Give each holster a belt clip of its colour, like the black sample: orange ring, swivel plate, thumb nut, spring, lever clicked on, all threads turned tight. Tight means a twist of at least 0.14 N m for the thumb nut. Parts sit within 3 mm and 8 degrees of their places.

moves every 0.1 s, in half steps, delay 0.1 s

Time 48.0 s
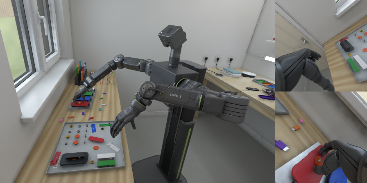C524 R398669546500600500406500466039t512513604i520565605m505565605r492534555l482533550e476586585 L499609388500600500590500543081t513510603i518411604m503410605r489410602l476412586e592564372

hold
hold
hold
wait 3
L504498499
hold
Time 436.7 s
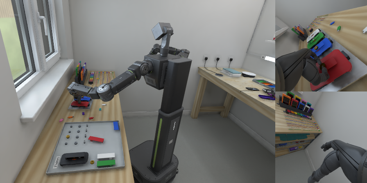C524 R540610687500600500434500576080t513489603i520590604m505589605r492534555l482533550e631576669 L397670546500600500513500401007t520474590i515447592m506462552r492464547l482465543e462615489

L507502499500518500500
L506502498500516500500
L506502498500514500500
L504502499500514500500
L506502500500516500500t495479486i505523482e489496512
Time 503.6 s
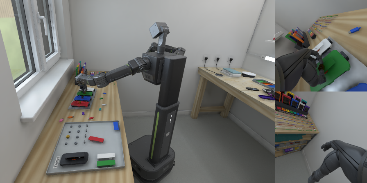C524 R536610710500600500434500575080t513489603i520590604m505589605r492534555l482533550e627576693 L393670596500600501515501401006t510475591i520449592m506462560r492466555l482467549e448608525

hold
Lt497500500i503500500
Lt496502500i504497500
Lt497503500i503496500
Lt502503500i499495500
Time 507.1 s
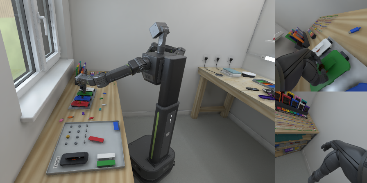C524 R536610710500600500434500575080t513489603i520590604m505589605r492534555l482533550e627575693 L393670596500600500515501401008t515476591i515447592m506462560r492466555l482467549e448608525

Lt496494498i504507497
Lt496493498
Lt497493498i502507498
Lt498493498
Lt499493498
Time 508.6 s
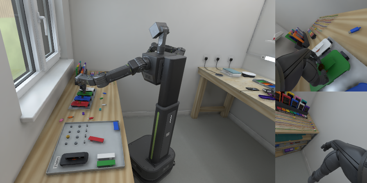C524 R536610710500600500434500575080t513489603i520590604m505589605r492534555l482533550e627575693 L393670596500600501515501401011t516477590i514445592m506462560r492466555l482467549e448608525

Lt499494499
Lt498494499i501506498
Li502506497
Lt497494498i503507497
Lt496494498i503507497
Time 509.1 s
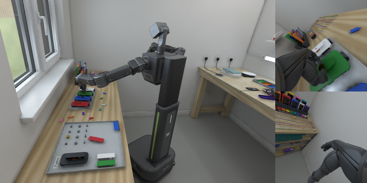C524 R536610710500600500434500575080t513489603i520590604m505589605r492534555l482533550e627575693 L393669596500600500515501401008t515476591i516447593m506462560r492466555l482467549e448608525

Lt496493498i503507497
Lt497493498i503507497
Lt498493498i502507498
Lt499493498
Lt497500500i502500500
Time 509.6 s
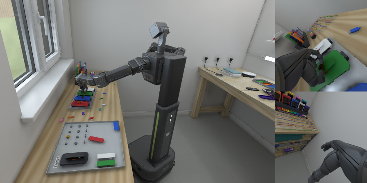C524 R536610710500600500434500575080t513489603i520590604m505589605r492534555l482533550e627575693 L393670596500600501515501401005t508474591i522450592m506462560r492466555l482467549e448608525

Lt496502500i504497500
Li503496500
Lt501503500i500495500
Lt506503500i494495500
Lt510503500i491496500
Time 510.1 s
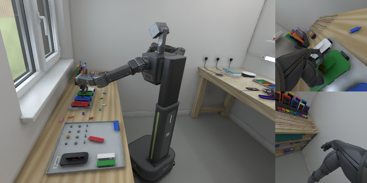C524 R536610710500600500434500575080t513489603i520590604m505589605r492534555l482533550e627576693 L393670596500600501515501401010t506476591i525445592m506462560r492466555l482467549e448608525

Lt510502500i491498500
Lt506500499i495502499
Lt502496499i498506499
Lt500493498i500509498
Lt499493499i501508498
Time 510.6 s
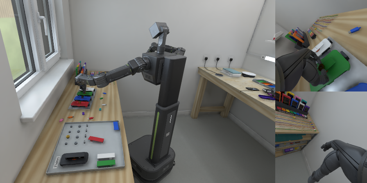C524 R536610710500600500434500575080t513489603i520590604m505589605r492534555l482533550e627575693 L393670596500600501515501401010t516477590i515446592m506462560r492466555l482467549e448608525

Lt498494499
Li502506498
Lt497494498
Lt497494498i503507497
Lt496493498i503507497
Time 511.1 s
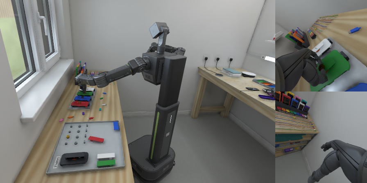C524 R536610710500600500434500575080t513489603i520590604m505589605r492534555l482533550e627575693 L393669596500600500515501401008t514476591i516447593m506462560r492466555l482467549e448608525

Lt496493498i503507497
Lt497492498i502507498
hold
Lt497499500i502501500
Lt496501500i503498500
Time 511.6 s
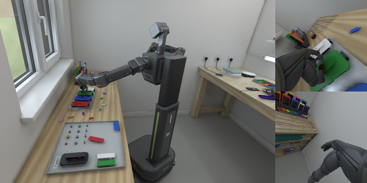C524 R536610710500600500434500575080t513489603i520590604m505589605r492534555l482533550e627575693 L393669596499600501515501401005t508474591i522450592m506462560r492466555l482467549e448608525

Lt496503500i504496500
Lt499503500i502496500
Lt504503500i497496500
Lt509503500i492496500
Lt511502500i490497500
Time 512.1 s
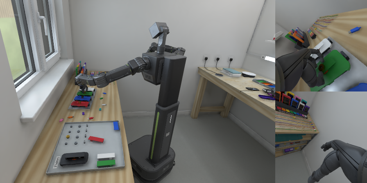C524 R536610710500600500434500575080t513489603i520590604m505589605r492534555l482533550e627576693 L393670596500600501515501401011t507477591i523445592m506462560r492466555l482467549e448608525

Lt508500499i493500499
Lt504497499i497504499
Lt501494498i500508498
Lt500493498i501508498
Lt498494499
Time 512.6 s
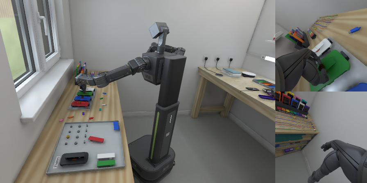C524 R536610710500600500434500575080t513489603i520590604m505589605r492534555l482533550e627575693 L393670596500600501515501401009t516476590i515447592m506462560r492466555l482467549e448608525

Li501506498
Lt497494498i502506498
Lt497494498
Lt496494498i503507498
Lt496493498i503507498
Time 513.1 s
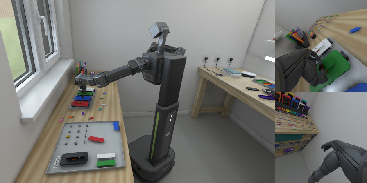C524 R536610710500600500434500575080t513489603i520590604m505589605r492534555l482533550e627575693 L393669596500600501515501401008t513476591i517447592m506462560r492466555l482467549e448608525

Lt496492498
Li501507498
hold
Lt497500500i503500500
Lt496502499i504497499
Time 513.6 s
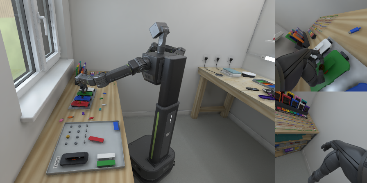C524 R536610710500600500434500575080t513489603i520590604m505589605r492534555l482533550e627575693 L393669596499600501515501401005t508474591i523450593m506462560r492466555l482467549e448608525

Lt497503500i503496500
Lt501503500i499495500
Lt507503500i494495500
Lt510503500i490496500
Lt509501500i491499500
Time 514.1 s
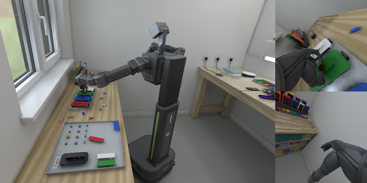C524 R536610710500600500434500575080t513489603i520590604m505589605r492534555l482533550e627576693 L393670596500600501515501401012t509477591i521444592m506462560r492466555l482467549e448608525

Lt505499499i495502499
Lt502496499i499506499
Lt501493498i501509498
Lt499494499
hold
L502500499t498494498i502506498
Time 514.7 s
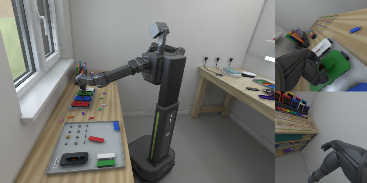C524 R536610710500600500434500575080t513489603i520590604m505589605r492534555l482533550e627575693 L393670596500600501515501401009t516476590i515447592m506462560r492466555l482467549e448608525

Lt497494498i503506498
Lt496494498i503507497
Lt496493498i503507497
Lt497493498
Lt498492498i502507498
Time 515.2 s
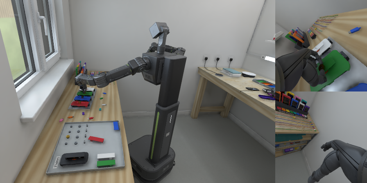C524 R536610710500600500434500575080t513489603i520590604m505589605r492534555l482533550e627575693 L393670596500600501515501401007t511475591i519448592m506462560r492466555l482467549e448608525

Lt499493498
Lt497499500i502501500
Lt496502500i503497500
Lt496503500i503496500
Lt500503500i501496500
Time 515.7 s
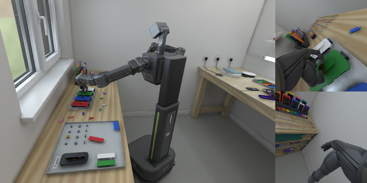C524 R536610710500600500434500575080t513489603i520590604m505589605r492534555l482533550e627576693 L393670596499600501515501401006t506474591i524450592m506462560r492466555l482467549e448608525

Lt505503500i496496500
Lt509503500i491496500
Lt510502500i490497500
Lt507500500i494500500
Lt504497499i498505499
